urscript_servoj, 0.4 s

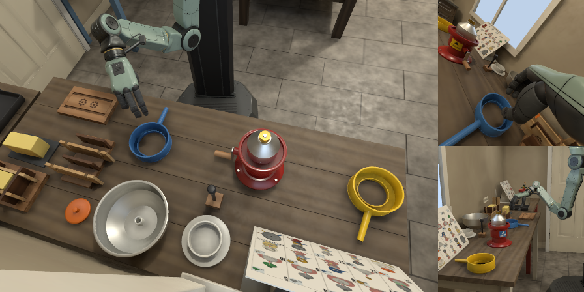R joints 46 7 124 50 -95 -43, 518 -184 158, 33 12 -94, 89 31 35, 36, tips 19 29 149, 31 83 150, 8 84 150, -13 48 80. Torso joints 598. Base. Camera 1028 131 847, -46 -6 -88, -2 100 -6
servoj([0.7973, 0.1285, 2.1610, 0.8707, -1.6569, -0.7509])
rq_move(176)
set_thumb([0.019, 0.029, 0.149])
set_index([0.031, 0.083, 0.150])
set_middle([0.008, 0.084, 0.150])
set_ring([-0.013, 0.048, 0.080])
set_torso([0.598])
set_base([0.000, 0.000, 0.0000])

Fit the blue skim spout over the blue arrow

servoj([0.8563, 0.0763, 2.0288, 0.9031, -1.5761, -0.9240])
set_base([0.000, 0.000, 0.0001])
